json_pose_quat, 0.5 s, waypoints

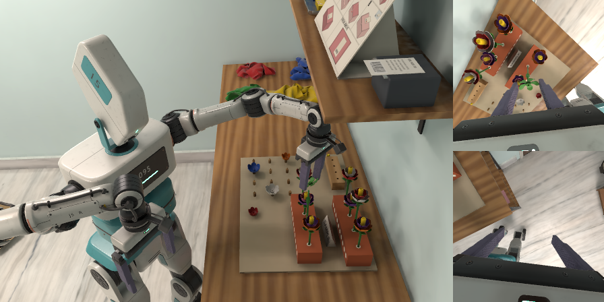R 383 -217 341, 0 0 -100, 0 -100 0, 128. L 549 318 296, -9 1 -100, -19 -98 0, 56. Base. Camera 945 -559 1164, -50 61 -61, 80 59 -8
{"right": {"position": [0.383, -0.217, 0.341], "rotation": [0.000, 1.000, -0.001, 0.001], "gripper": 0.128}, "left": {"position": [0.549, 0.318, 0.296], "rotation": [0.002, -0.994, 0.096, 0.044], "gripper": 0.056}, "base": [0.000, 0.000, 0.000]}

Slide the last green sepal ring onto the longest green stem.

{"right": {"position": [0.384, -0.217, 0.341]}, "left": {"position": [0.548, 0.320, 0.287], "rotation": [0.013, -0.985, 0.095, 0.140], "gripper": 0.054}}
